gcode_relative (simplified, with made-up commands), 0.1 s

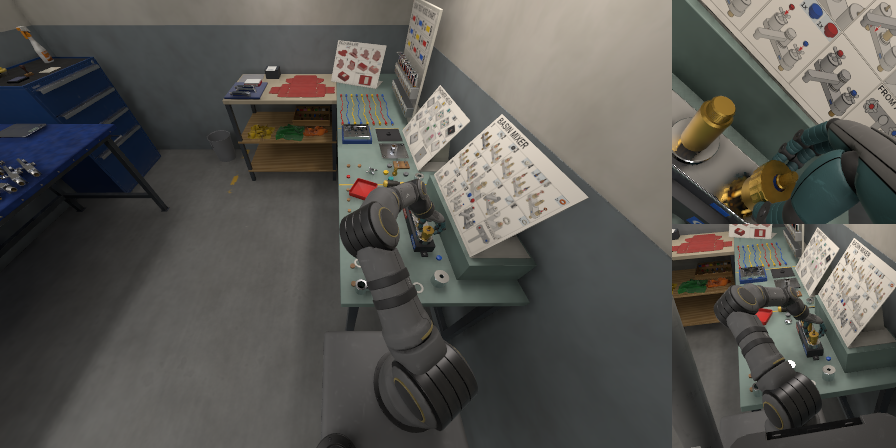R 514 -171 889, 0 0 -100, -7 -100 0, 34, tips 13 16 104, 21 62 105, 5 63 106. Base. Head 0 50. Camera 17 159 1516, 64 0 -77, 0 -100 0

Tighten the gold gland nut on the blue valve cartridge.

G91 G1 X0.0 Y0.0 Z0.0 A0.0 B0.0 C7.5 S37.0
M100 (thumb) 0.2 -1.9 0.1
M100 (index) -0.7 2.0 -0.1
M100 (middle) 0.0 2.0 0.2
